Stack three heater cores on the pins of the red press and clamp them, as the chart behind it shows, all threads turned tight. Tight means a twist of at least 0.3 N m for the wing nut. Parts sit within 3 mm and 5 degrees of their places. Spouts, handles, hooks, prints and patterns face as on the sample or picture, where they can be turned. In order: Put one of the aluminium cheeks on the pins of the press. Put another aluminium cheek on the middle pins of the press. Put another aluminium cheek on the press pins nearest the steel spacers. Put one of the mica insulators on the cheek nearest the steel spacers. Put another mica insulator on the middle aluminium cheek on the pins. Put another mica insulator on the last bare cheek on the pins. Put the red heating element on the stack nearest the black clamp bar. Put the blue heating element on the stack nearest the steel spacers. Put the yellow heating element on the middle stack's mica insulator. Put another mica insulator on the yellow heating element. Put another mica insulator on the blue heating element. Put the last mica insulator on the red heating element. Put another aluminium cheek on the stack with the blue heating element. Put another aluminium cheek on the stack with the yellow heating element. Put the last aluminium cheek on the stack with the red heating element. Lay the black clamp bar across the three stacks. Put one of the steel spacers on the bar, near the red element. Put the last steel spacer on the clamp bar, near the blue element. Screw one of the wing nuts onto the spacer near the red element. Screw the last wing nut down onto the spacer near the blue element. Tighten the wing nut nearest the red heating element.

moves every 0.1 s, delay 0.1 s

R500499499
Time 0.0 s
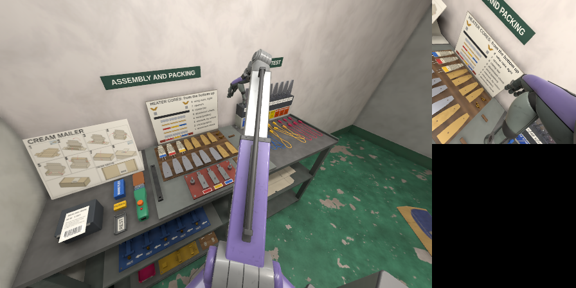C538 R526580452500600500433500574093t515490622i521603619m504605623r487605619l472601598e543542412

hold
R500500499
Re500500500
hold
Re500498499
Re500499499
Re500498499
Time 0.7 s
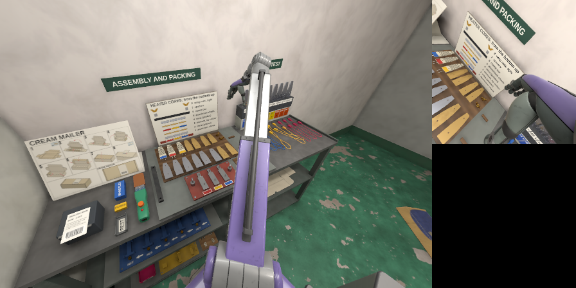C539 R529582450500600500435500576093t515490622i521603619m504605623r487605619l472601598e545544410

Re499499500
Re500498499
Re499497499
Re499498499
Re500498499
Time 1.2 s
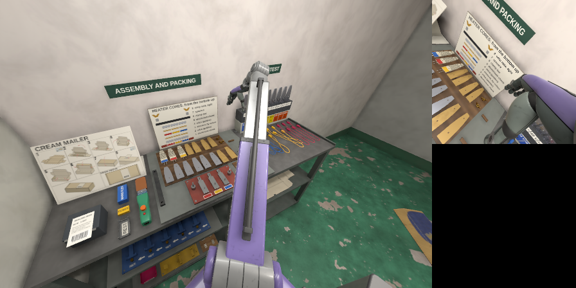C539 R527593451500600500433500575093t515490622i521603619m504605623r487605619l472601598e543553411

Re500498499
Re500498499
Re499498500
Re499497499
Re499497499
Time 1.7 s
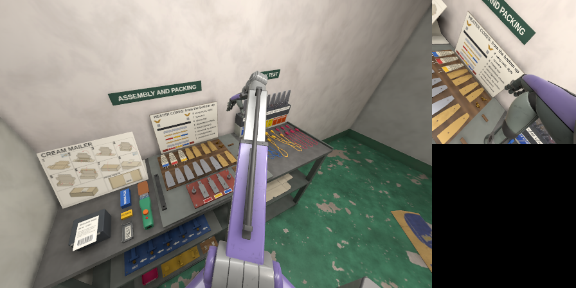C538 R527599453500600500434500575093t515490622i521603619m504605623r487605619l472601598e543559412

Re500498499
Re500497499
Re500497499
Re500497499
hold
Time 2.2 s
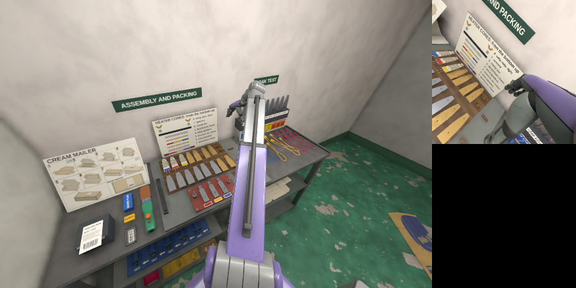C539 R527611448500600500434500575093t515490622i521603619m504605623r487605619l472601598e544570407

R500498499e500498500
hold
hold
hold
hold
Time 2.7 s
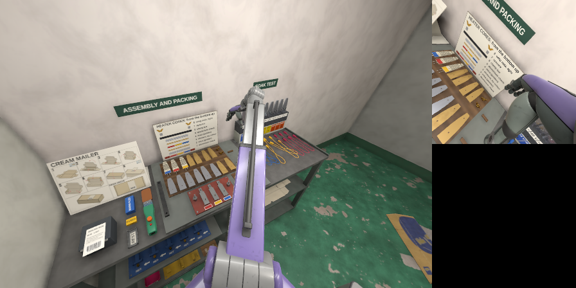C539 R528620451500600500434500575093t515490622i521603619m504605623r487605619l472601598e544578409

hold
hold
B499499501
B497495504
R500499500 B493490509
B490485514
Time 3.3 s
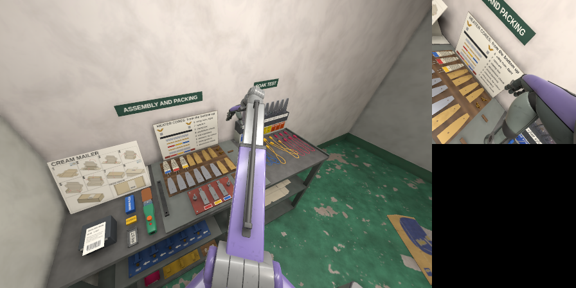C539 R528620451500600500434500575093t515490622i521603619m504605623r487605619l472601598e544578409

B486479519
B483474523
B480469527
B477465532
B474460536
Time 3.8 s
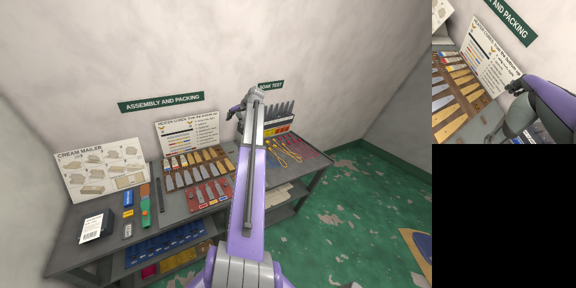C538 R530618452500600500433500574093t515490622i521603619m504605623r487605619l472601598e548575410

B472456539
B470453542
B468450545
R500499499 B467447547
B466445549
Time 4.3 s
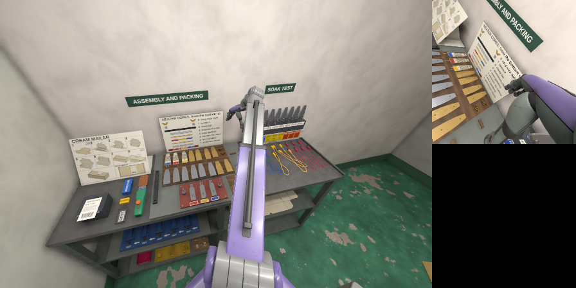C539 R528620451500600500432500573093t515490622i521603619m504605623r487605619l472601598e545577409

B465444550
B463442552
B464442551
B464443551
B464443551
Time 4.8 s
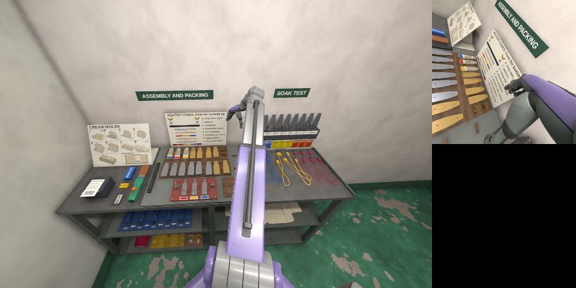C538 R529619451500600500433500574093t515490622i521603619m504605623r487605619l472601598e544576409

B465445549
B467446547
B468448546
B469450544
B470454541
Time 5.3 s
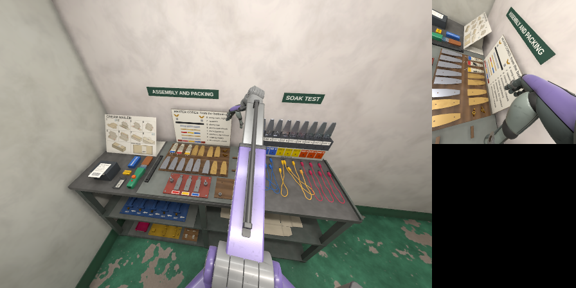C538 R528614458500600500433500575093t515490622i521603619m504605623r487605619l472601598e543572416

B473458538
B476462534
B478467530
B481471526
B484476522
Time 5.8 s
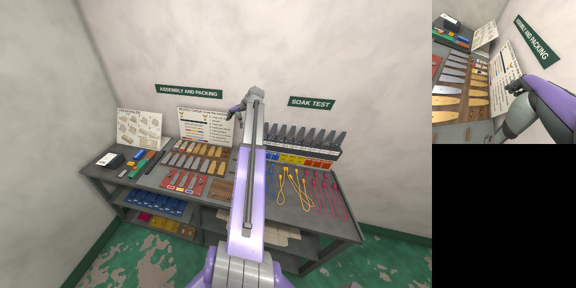C539 R529618453500600500434500575093t515490622i521603619m504605623r487605619l472601598e545575410

B487481517
B491487512
B495492507
hold
hold
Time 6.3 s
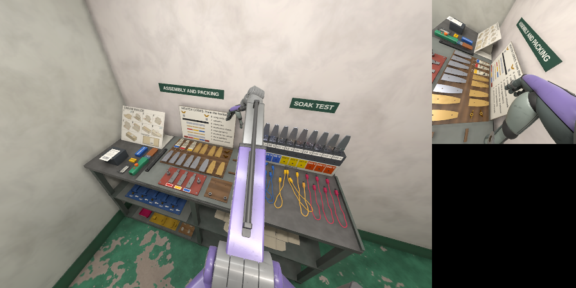C539 R524621449500600500434500575093t515490622i521603619m504605623r487605619l472601598e540579407

hold
hold
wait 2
Ri501500500r500490503l500497501
Ri502500500m501500500r500466500l501481506
Ri502500500m502500500r502439482l505453501
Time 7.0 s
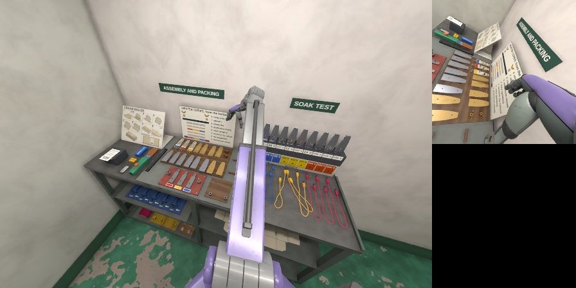C538 R525618452500600500433500574093t515490622i522603619m504605623r487599621l472599600e542575410

Rm502500500r504441460l509440479
Rr505466464l509454470
Rr503489479l506479476
Rr500497494l502495489
Rt500501500m500499500r500498494l502498493
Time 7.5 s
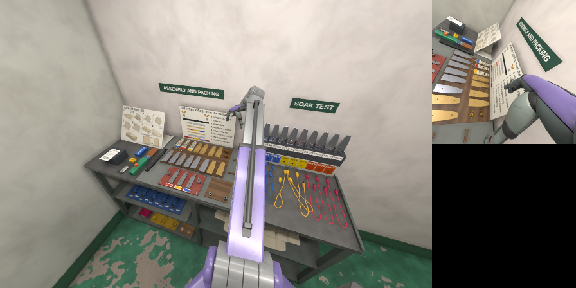C538 R525618452500600500433500574093t515490622i523603619m506605623r491533584l481534577e542575410

R495503499t500504500i500497501m500496500
R488509500500499500500t500508500i500493502m500493500r500499496
R478518500500497500500t500510500i500491503m500490500
R470525501500496500500t500510500i500493502m500489500
R463532501500495500500t500511500i500493502m500489500
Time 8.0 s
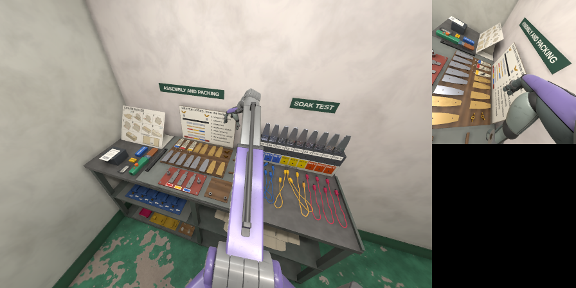C538 R518624452500600500431500572079t515501622i523595622m506594623r491531579l482532571e536581411

R458535501500495500500t500511500i500492501m500489500
R456538501500494500500t500510500i500491501m500489500
R455538501501494500500t500507500i500490500m500495500
R455538502501494500500t500505500i500495500m500495500
R455538501500495501500t500504500i500496500m500496500
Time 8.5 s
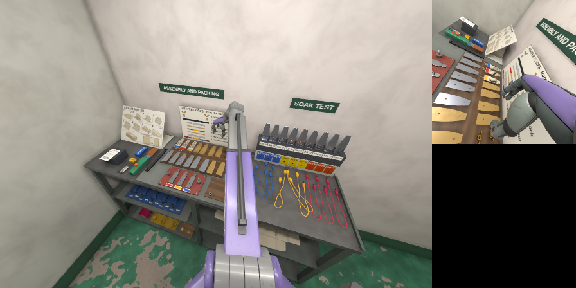C538 R497642453501600500424500566052t515515622i523581623m506581623r491531579l482532571e519596413

R455538501500495501500t500497500m500498500
R455538501500494500500t500501499i500494500m500496499r500500498l501500499
R456537501500494500500t500498500i500498500m500499500r500500499l500501500
R456537501500494500500t500503500
R455536502501495501500t500504500i500498500m500498500
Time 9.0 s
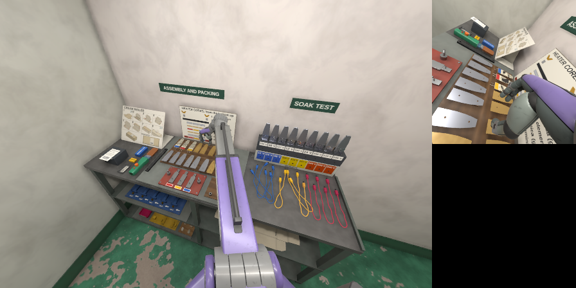C538 R475661454501600499419501558048t515515622i523578623m506577623r491531578l482532570e502612416

R454536502501494501500t499500500i501500500m500501500
R452532501500494501500t499500500i500501500
R450528501500493501500i500501500
R447522502501493501500t500501500
R445518502501493501500
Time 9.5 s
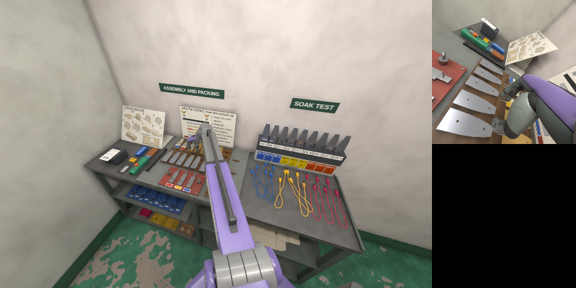C538 R451676455500600500413500549046t515517622i524578623m506578623r491531578l481533570e483626420

R443514502501493501500
R443512502501493502500
R443511502501493502500
R443511502501493502500
R445511501501493502500
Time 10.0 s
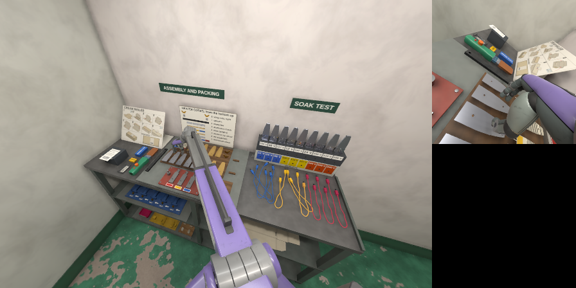C538 R426682456498600501408498539046t515517622i524578623m506578623r491531578l481533570e465631424

R449511501501493502500
R458510501500495501500
R468510501500496501500
R482508500
R493507500
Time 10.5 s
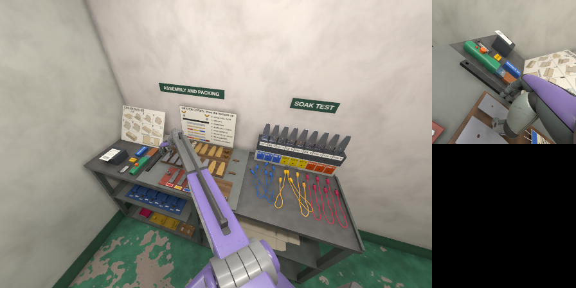C538 R405689456497600501405497531046t515517622i524578623m506578623r491531578l481533570e445637428

R499506499
R500506499
R501504499
R501502500
hold
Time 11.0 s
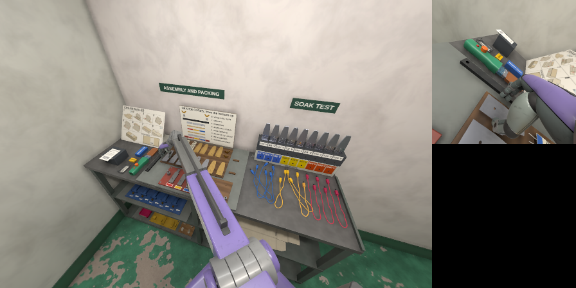C538 R404691456496600501405496531046t515517622i524578623m506578623r491531578l481533570e444639428

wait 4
R501498499
R501497499
hold
hold
hold
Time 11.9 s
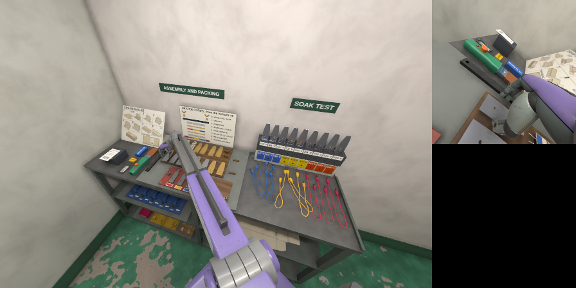C538 R404691456496600501405496531046t515517622i524578623m506578623r491531578l481533570e444639428

R502503499
R503508499
R503510499
R502508500
hold
R501501499
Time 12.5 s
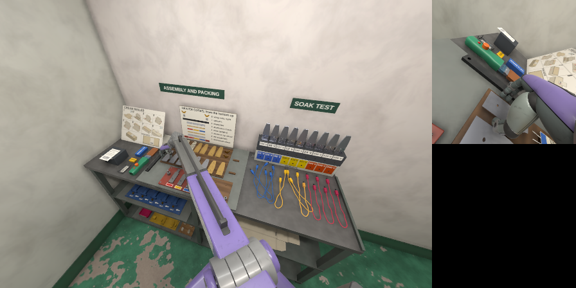C538 R405695456496600501405496531046t515517622i524578623m506578623r491531578l481533570e445643428

hold
Rt500503500i500497500m500497500
Rt500505500i500495500m500495500
Ri500495500m500495500
Rt500504500i500495500m500495500
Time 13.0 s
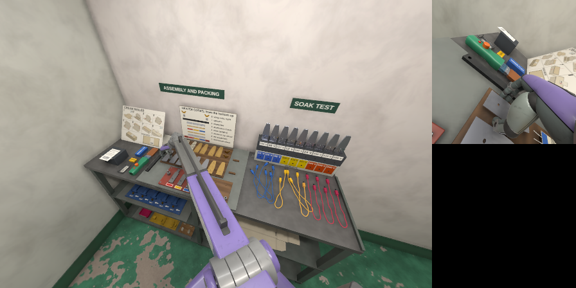C538 R405695456496600501405496531041t515519622i524575623m506575623r491531578l481533570e445643428

Rt501502500i500499500m500499500
R501499500t501507498i500497499m500498499r500499498l501499498
Rt501510498i500496500m500497499r500499496l502499496
Rm500496499r500499496
Ri499494499m500495498r500499496l502500496
Rm500494499r500499496l501499496
Rr500499496l501499496
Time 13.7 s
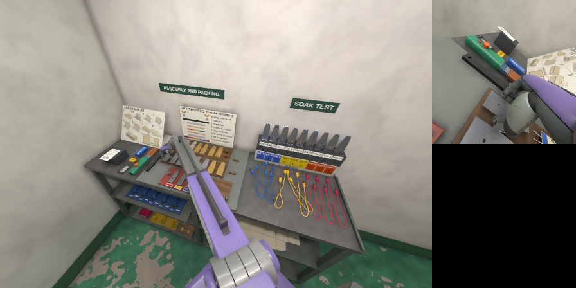C538 R405695456496600501405496531038t515521622i524573623m506573623r492530574l483531565e445643428

Rt501510498m500495499r500499496l501499496
Rr500499496l501500496
Rr500499496
R501495499r500499496l500500498
R501490499t500510498r500500496l500500498
R501483499
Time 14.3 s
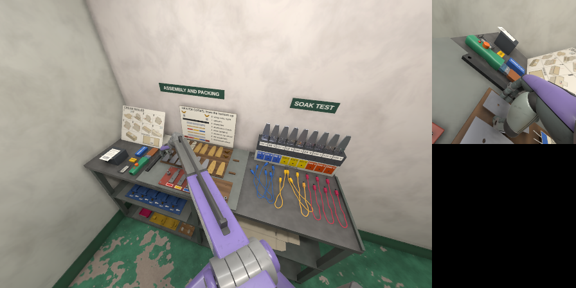C538 R405695456496600501405496531037t515521622i523573623m506573623r492528568l483530559e445643428

R502478497
R504471492501500500500r500500497
R508469484
R513473472
R518482462
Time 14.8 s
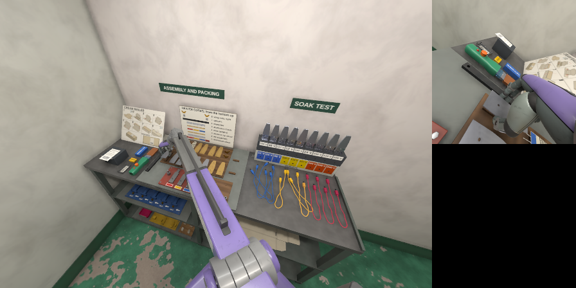C538 R406684454496600502405496531037t515521622i523573623m506573623r492528565l483530557e446633425

R522491453
R525496448
R526499445501500500500
R526499445
R526500446
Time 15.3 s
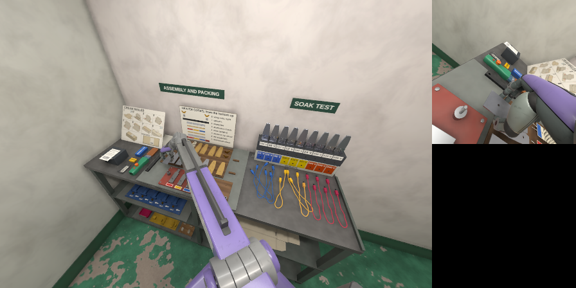C538 R417680432496600503405495531037t515521622i523573623m506573623r492528564l483530557e457629403

R525502448500500499500
R521508457
R515513467
R509515482
R504513492
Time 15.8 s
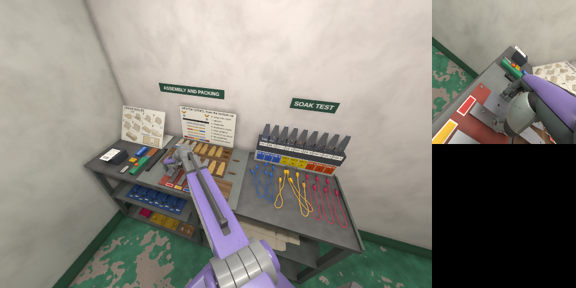C538 R428683409497600504405496531037t515521622i523573623m506573623r492528564l483530557e468633379

R502510498
R501508500
R500505500
R500504500
hold
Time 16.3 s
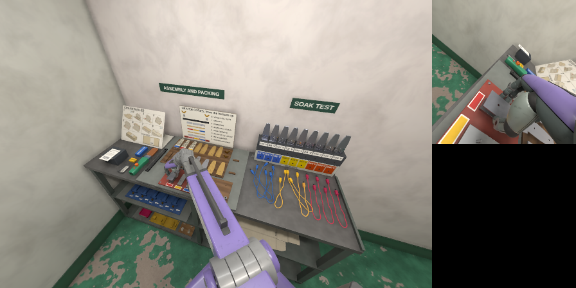C538 R428688408497600503405496531037t515521622i523573623m506573623r492528564l483530557e468636379

R501501500
hold
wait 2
R500500499501500500500
R500501499
R501501499502500499500
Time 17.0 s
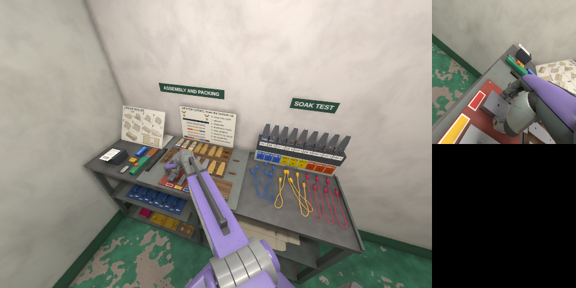C538 R428689408497600504405496531037t515521622i523573623m506573623r492528564l483530557e468636378

R501501499
R501502499
R500503500501501500500
R500503500
R500503500
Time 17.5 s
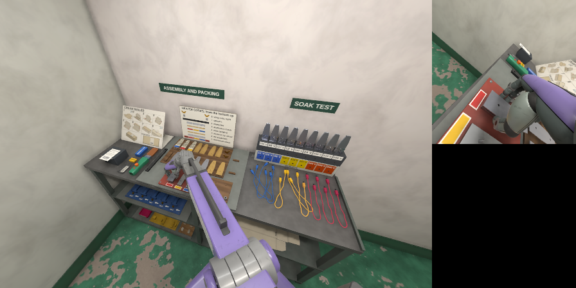C538 R428690408498600506405496531037t515521622i523573623m506573623r492528564l483530557e468638377

R501504500
R501505500
R501506499
R500506499
R500504499
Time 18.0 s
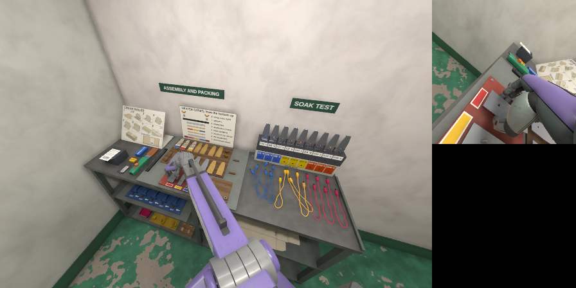C538 R428693408498600506405496531037t515521622i523573623m506573623r492528564l483530557e468640377

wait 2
R501499500
hold
Rt501505499i500498500m500497499r500500499
R502499500t500501500i500501500m500501500r500500501
Rt500499500r499500500
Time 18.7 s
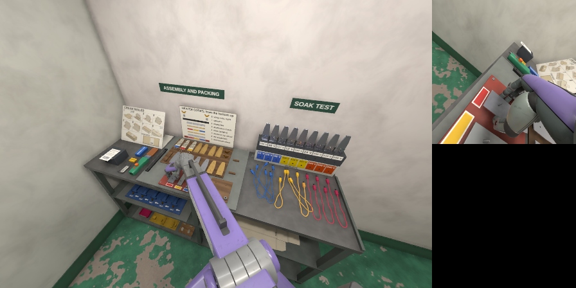C538 R428694408498600506405496531038t515520622i524573623m506573623r492528564l483530557e468641377

Rr500500499
R501496499t500499500i500501500m500501500r500500499
R501489499t500499500
R501482499t500498500i500502500m500502500
R500479500t500498500m500502500r500500502l500500502
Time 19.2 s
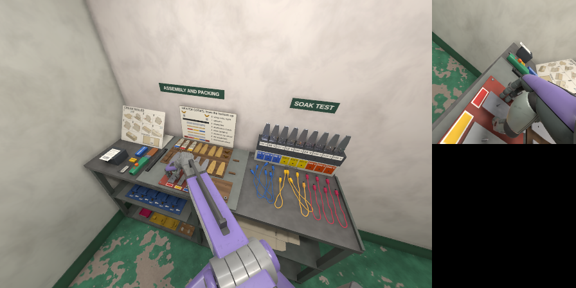C538 R429690408498600506405496532042t515518622i524575623m506576623r492528565l483530557e468638377

R500478500m500502500r500500505l500500505
R500479500i500501500r499502509l499501510
R501481503
R503486511r499501503l500501504
R505492522499499501500r500501503l500501502
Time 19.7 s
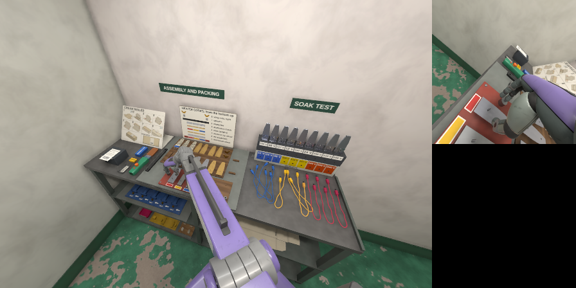C538 R429682408498600506405496532045t515517622i524577623m506578623r491530574l482531566e468631377

R506498534r500501503l500501502
R507503544
R509506552499500500500r500501502l500501504
R510507556498500500500
R510507557l500500502
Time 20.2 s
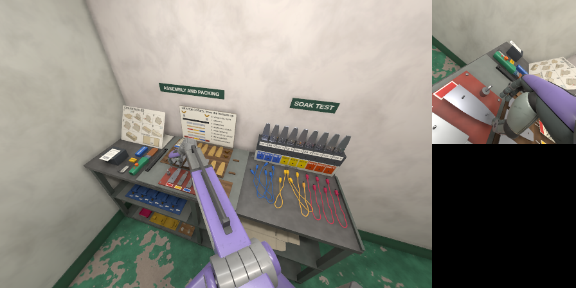C538 R432683430497600504405496531045t515517622i524577623m506578623r491531578l482532570e470632400

R510506555499500501500
R509506551499500501500
R507507542
R506507532
R504507520500500500500
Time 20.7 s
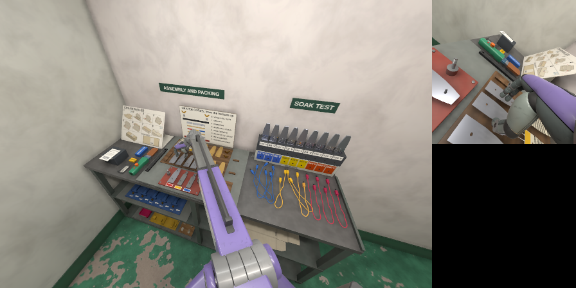C538 R435686452496600501405496530045t515517622i524577623m506578623r491532578l482532570e472635421

R502507509
R501507502
R501506499
R501504499
hold
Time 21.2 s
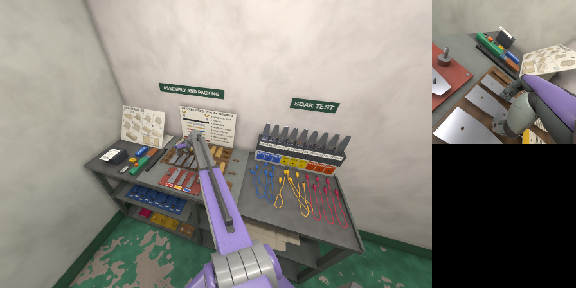C538 R436690456496600501405496530045t515517622i524577623m506578623r491532578l482532570e472638426

R500500499
R500499499
hold
R501499500
R502503504
R504507508
R503509507
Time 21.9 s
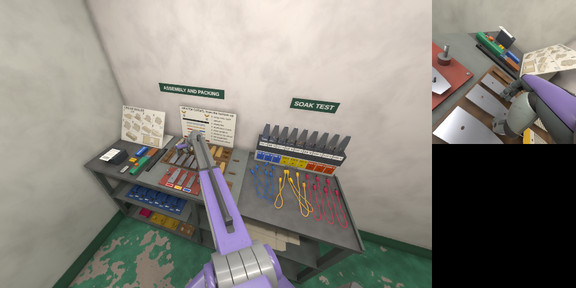C538 R436691456496600501405496530045t515517622i524577623m506578623r491532578l482532570e472639426

R502508502
R500506496
R499504493
R497502490
R497500488
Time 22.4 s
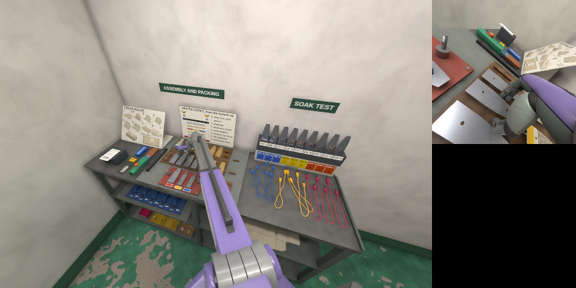C538 R436695456496600501405496530045t515517622i524577623m506578623r491532578l482532570e472643426

R497499487
R497499487
R496499487
R496499487
R496500488
